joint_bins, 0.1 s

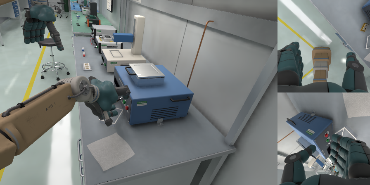R joints -10 68 105 43 -34 -112, 558 -560 975, 82 -6 -58, -39 68 -63, 52, tips 0 -41 180, 43 37 183, 14 37 183, -14 37 183, -43 37 183. L joints 84 -8 37 14 -113 121, 644 -63 1102, 0 0 -100, 0 -100 0, 156, tips 0 97 180, 43 -93 183, 14 -93 183, -14 -93 183, -43 -93 183. Torso joints 562. Camera 39 -860 1388, 80 31 -52, 43 -90 11

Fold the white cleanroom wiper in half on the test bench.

134 124 123 135 111 110 86 128 128 128 128 128 128 128 128 128 128 128 128 128 128 128 128 128 128 128 128 128 255 128 128 128 128 128 128 128 128 128 128 128 128 128 128 128 128
